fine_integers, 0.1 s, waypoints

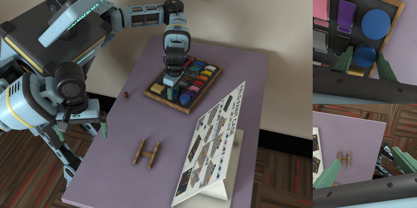R 473 -302 323, -1 0 -100, -80 -60 1, 110. L 461 238 45, -1 0 -100, 6 -100 0, 49. Base. Camera 978 -692 1060, -38 59 -71, 84 54 -1
47342,-30233,32346,28061,-14010,-113,11000,46080,23760,4530,-31377,-900,218,4876,0,0,0

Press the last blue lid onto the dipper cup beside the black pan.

47330,-30237,32347,28102,-13969,-61,11000,46051,23758,4568,-31327,-956,151,4876,-26,-14,6
